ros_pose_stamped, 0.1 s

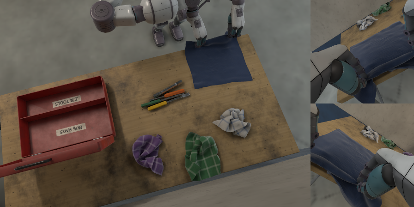R 640 -35 844, 9 4 -100, 100 -4 9, 0, tips 23 50 152, 31 69 155, 6 62 151. L 645 157 845, 8 -6 -99, -99 5 -9, 0, tips 22 -54 150, 30 -71 154, 5 -64 152. Base. Camera 1274 -449 2020, -29 5 -96, 30 95 -4
right_pose: {position: {x: 0.6405, y: -0.0347, z: 0.8439}, orientation: {x: 0.721, y: 0.691, z: 0.046, w: 0.016}}
right_gripper: {position: 0.0000}
right_thumb: {thumb_x: 0.0233, thumb_y: 0.0503, thumb_z: 0.1517}
right_index: {index_x: 0.0308, index_y: 0.0687, index_z: 0.1546}
right_middle: {middle_x: 0.0060, middle_y: 0.0616, middle_z: 0.1511}
left_pose: {position: {x: 0.6451, y: 0.1567, z: 0.8451}, orientation: {x: -0.686, y: 0.726, z: -0.051, w: 0.009}}
left_gripper: {position: 0.0000}
left_thumb: {thumb_x: 0.0219, thumb_y: -0.0541, thumb_z: 0.1503}
left_index: {index_x: 0.0300, index_y: -0.0705, index_z: 0.1544}
left_middle: {middle_x: 0.0053, middle_y: -0.0644, middle_z: 0.1521}
base: {forward: 0.0000, left: 0.0000, turn_left: 0.000}

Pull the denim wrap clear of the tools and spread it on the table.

right_pose: {position: {x: 0.6411, y: -0.0347, z: 0.8527}, orientation: {x: 0.721, y: 0.691, z: 0.038, w: 0.006}}
right_thumb: {thumb_x: 0.0252, thumb_y: 0.0766, thumb_z: 0.1401}
right_index: {index_x: 0.0290, index_y: 0.0478, index_z: 0.1454}
right_middle: {middle_x: 0.0066, middle_y: 0.0590, middle_z: 0.1493}
left_pose: {position: {x: 0.6459, y: 0.1571, z: 0.8534}, orientation: {x: -0.686, y: 0.726, z: -0.042, w: 0.002}}
left_thumb: {thumb_x: 0.0252, thumb_y: -0.0760, thumb_z: 0.1403}
left_index: {index_x: 0.0295, index_y: -0.0511, index_z: 0.1461}
left_middle: {middle_x: 0.0060, middle_y: -0.0592, middle_z: 0.1495}
base: {forward: 0.0000, left: -0.0002, turn_left: 0.000}
